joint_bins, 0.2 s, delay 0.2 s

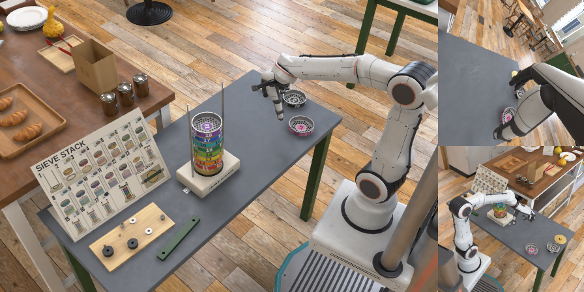R joints 13 -5 121 -51 49 40, 526 -195 207, -12 -11 -99, 72 -70 -1, 120, tips 21 -4 177, 33 137 178, 9 137 178, -14 57 93, -31 55 85. Torso joints 428. Base. Camera 7 1006 1303, 38 -59 -72, -84 -54 0

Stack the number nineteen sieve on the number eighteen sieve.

145 137 134 120 114 148 225 128 128 128 128 128 128 128 128 128 128 128 128 128 128 128 128 128 128 128
